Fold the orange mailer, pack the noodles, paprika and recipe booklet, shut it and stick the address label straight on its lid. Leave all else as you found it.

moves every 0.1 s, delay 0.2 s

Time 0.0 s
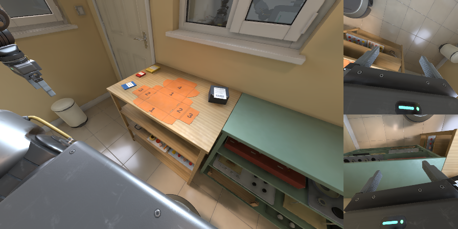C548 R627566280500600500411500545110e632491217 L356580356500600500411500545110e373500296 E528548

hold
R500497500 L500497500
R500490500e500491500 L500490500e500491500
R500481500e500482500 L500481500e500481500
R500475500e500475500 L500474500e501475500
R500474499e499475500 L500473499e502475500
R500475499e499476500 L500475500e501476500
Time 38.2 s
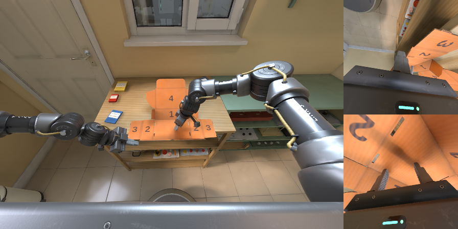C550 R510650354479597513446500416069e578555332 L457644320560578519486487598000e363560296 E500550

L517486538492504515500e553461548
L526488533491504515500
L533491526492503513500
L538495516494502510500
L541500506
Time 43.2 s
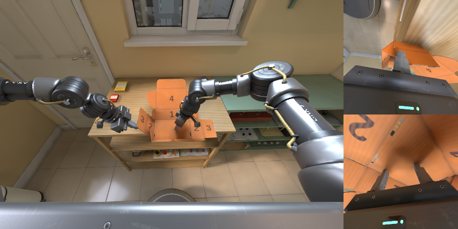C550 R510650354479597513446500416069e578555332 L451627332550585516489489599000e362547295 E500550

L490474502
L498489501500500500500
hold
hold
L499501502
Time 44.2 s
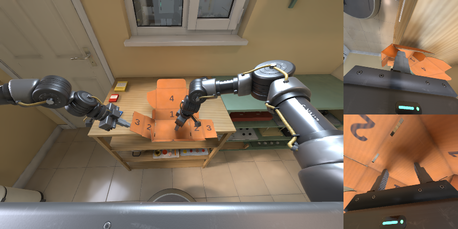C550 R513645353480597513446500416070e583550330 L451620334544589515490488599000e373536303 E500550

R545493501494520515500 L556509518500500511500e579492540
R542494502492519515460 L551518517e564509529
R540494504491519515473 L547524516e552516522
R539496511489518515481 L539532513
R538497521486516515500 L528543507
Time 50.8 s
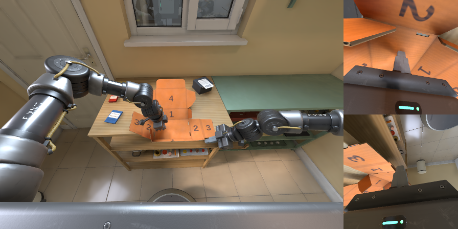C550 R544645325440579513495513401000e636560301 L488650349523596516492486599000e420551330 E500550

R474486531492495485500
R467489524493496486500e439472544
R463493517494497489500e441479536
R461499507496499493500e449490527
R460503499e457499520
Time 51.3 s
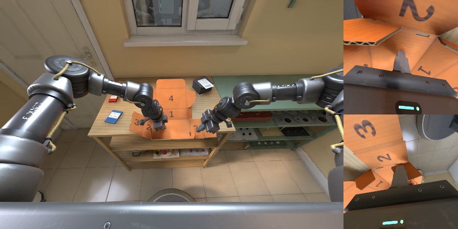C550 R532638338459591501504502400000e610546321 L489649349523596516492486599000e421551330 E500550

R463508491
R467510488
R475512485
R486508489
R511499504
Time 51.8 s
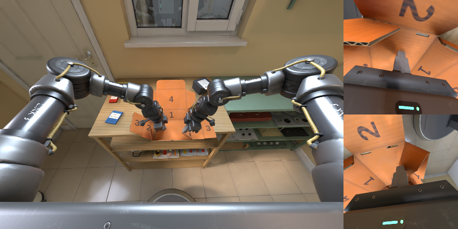C550 R514642335463593498505500400000e593550329 L489651349523596516492486599000e421552330 E500550

R535490521
R555489522501500502500
R562495508502501504500e560493471
R565497492502501505500
R558495483502501504500
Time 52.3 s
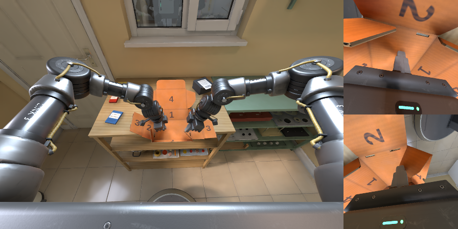C550 R526639338462592499504501400000e610548322 L489651349523596515492486599000e421552330 E500550

R539496486
R515499495500500501500
hold
hold
hold
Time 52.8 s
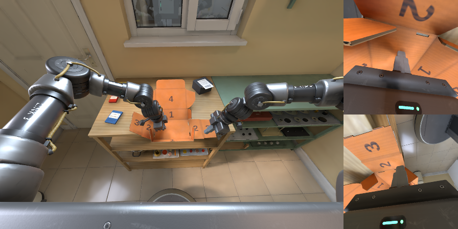C550 R546637333457590502503504400000e627547310 L488651349523596516492486599000e420552330 E500550

R526506504502501504500
R551510507504502508500
R567514508505504510500
R561517508505503510500e537513451
R540528507503502507500
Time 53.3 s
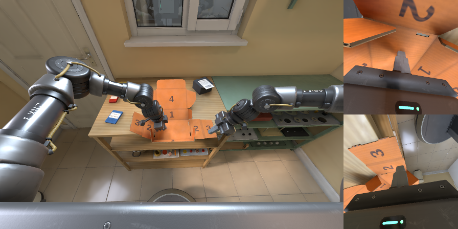C550 R558639335451587506501507400000e641552296 L489650349523596516492486599000e421552330 E500550

R518540505502501503500
R498543503
R488535503
R482514503
R478492503
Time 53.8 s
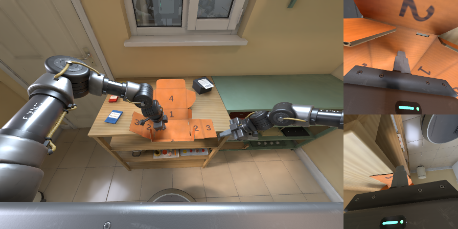C550 R571654337444582511498511401000e643561292 L488650349523596516492486599000e420551330 E500550

R480469502
R482456501e501476501
R475450501e499474504
R470453501e494476508
R465457501499500498500e488476516
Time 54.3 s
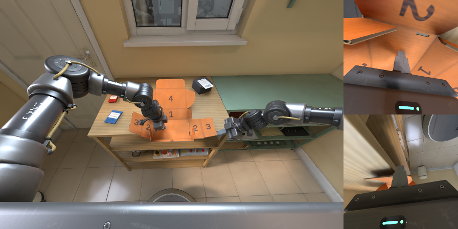C550 R562644337445583512497512401000e641554295 L488650349522596516492486599000e420551330 E500550

R463461501499500495500e478472525
R458465501500500492500e466467534
R454472500500500489500
R451480500500500489500
R452488500500500489500 L501511499
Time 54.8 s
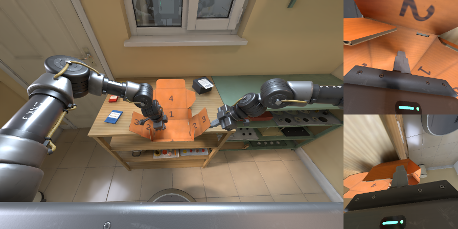C550 R545624336451587512498512401000e629539307 L488650349523596516492486599000e420551330 E500550

R459495500500500491500
R470499501500500493500
R502503502500500501500e502500499 L500511499
R535505503500499508500e549513474
R556511503499500512500e571527458 L500508499
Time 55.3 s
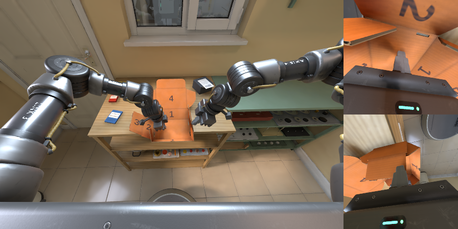C550 R525619335466593512500513401000e608531320 L489650349523596516492486599000e421551330 E500550

R558519503499500513500e569534452 L501505500
R550527503499500512500e554536455 L500505509
R543527503500500511500e541530459 L500505520
R534504502500500507500 L498505528
R523478503 L498505528
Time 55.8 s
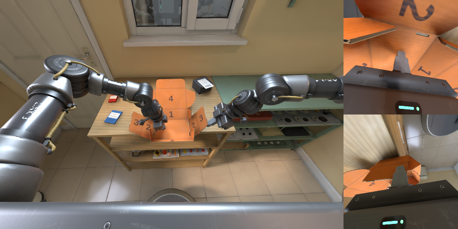C550 R549627336448585511498511401000e637546299 L488650350523596514493487599000e421551330 E500550

R511475503500500501500 L498507520
L497508510
L498508504
hold
hold
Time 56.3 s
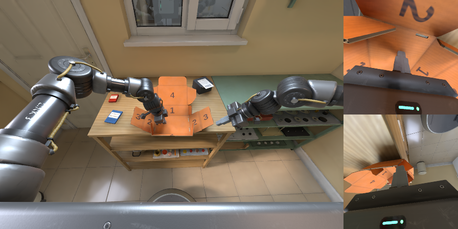C550 R558622337444582511497512401000e643544293 L489650359524596514493487599000e422552330 E500550

hold
hold
hold
R494497512499500500521
R489493522499500500540
R486491529500500500540
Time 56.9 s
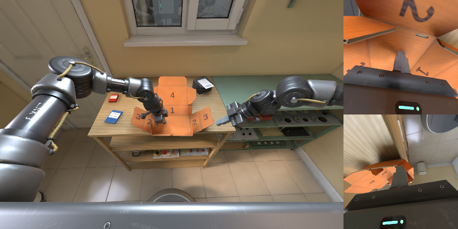C550 R557621338444582511497511401000e642544294 L488650359523596514493487599000e422552330 E500550

R485492529499500499540
R482494530497499495540
R478497533495497491540e457482540
R472501538491496485533e435477551
R468505539488496480539e413475555
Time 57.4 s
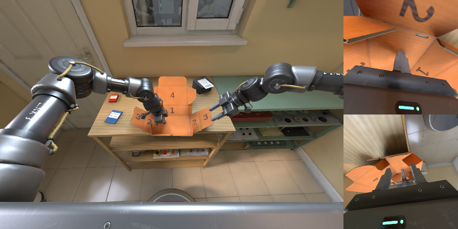C550 R548618352449586507500508400066e628539308 L488650359523596514493487599000e422552330 E500550

R466508538486497477500
R467510536485497477514
R471518529488498481500
R476529520492499487500
R486533508495500493500 L498508503
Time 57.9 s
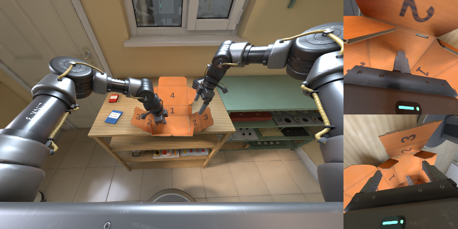C550 R533622368481597484504485401109e579532329 L489650358524596514492487599000e423552330 E500550

R495528499496500498500
R500516491
R500507485501500500500
R499503479502500500500
R500504477501500500500
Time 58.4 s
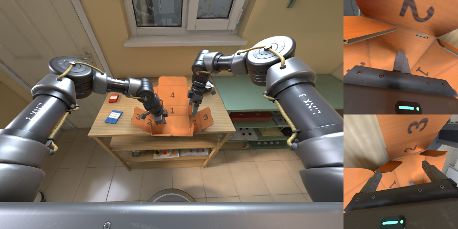C550 R529631367486597481503481402110e570539332 L488650359524596514492487599000e422552330 E500550

R500506476498500500500
R500508477495499500496e508501499
R501511479498500500500e511500498
R501515484504500500485e515505498
R500516492506501500500e515506498
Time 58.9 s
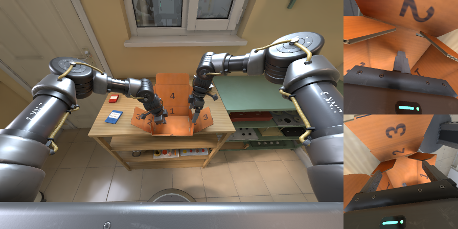C550 R529631357486598484503484401108e580536331 L488650359524596515492487599000e422552331 E500550

R499511500504501500489e505505500
R497513503503501500500
R495513506504501500490
R495514506504501500500
R496513506505501500500
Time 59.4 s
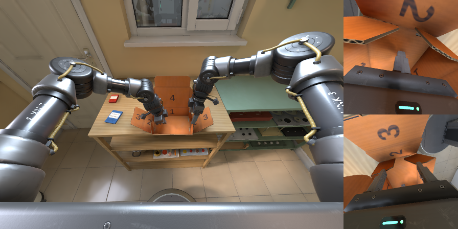C550 R528633356486599492502492400071e583537330 L488650359524596515492487599000e422552331 E500550

R497513505504500500500
hold
hold
hold
R501513501499500500495 L498505503
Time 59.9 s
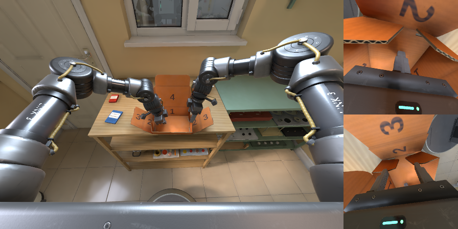C550 R527633358486599498501498400071e583537330 L488650359524596515492487599000e422552331 E500550

R501513501500500500500 L497490500
R501513501502501500488 L497471496
R501512502503501500500 L498456494e490464496
R501510502503501500496 L496453492502503501500
R501511501502500500500 L480461491509515504500
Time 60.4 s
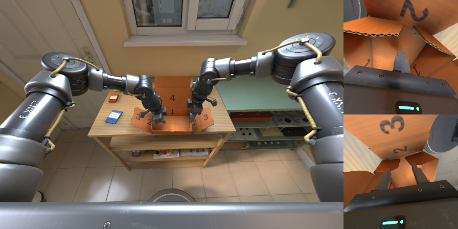C550 R527633358486599502500502400058e585537329 L488640357523596515492486599000e420545329 E500550

R501509502502500500500 L463468492518528507510
L451476493523537508506
L448481496523539508511e444482477
L447488504521539507500e434494471
L445494511519539506519e428507464
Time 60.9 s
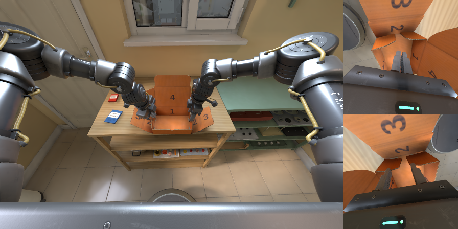C550 R527633359486599506500506400053e586537329 L470624352524592532538461584002e401530321 E500550

L442499516519540504500e423520455
L442500517520539504509e430526451
L441500517522538504500e438527448
L446500516522535505500e448531450
L465500511515523504500
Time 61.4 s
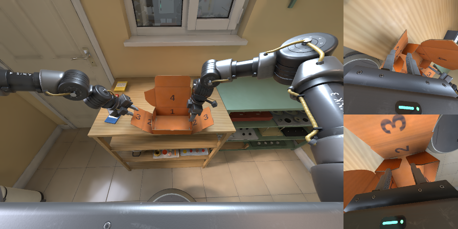C550 R527633359486599506500506400053e586537329 L442622358541581541581446525030e366538299 E500550

L485501506508510502500
L500501503
hold
hold
hold
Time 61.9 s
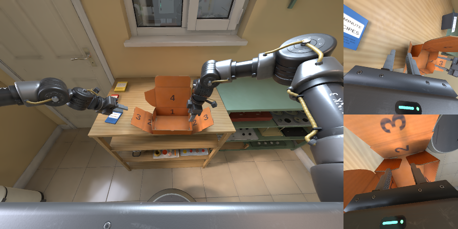C550 R526634359485599506500506400053e585537329 L432622361547577543585447501030e358544291 E500550

hold
L502501501499500500500
hold
L501501502
hold
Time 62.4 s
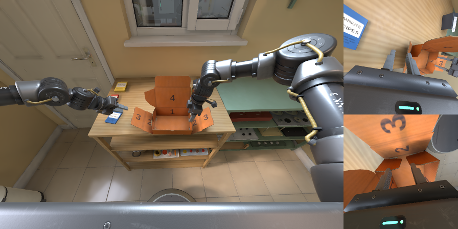C550 R527634359486599506500506400053e585537329 L433622360547577543585447501030e359544291 E500550

hold
hold
L502521500
L504539498
L512541498
R502509500 L520525501500500500503
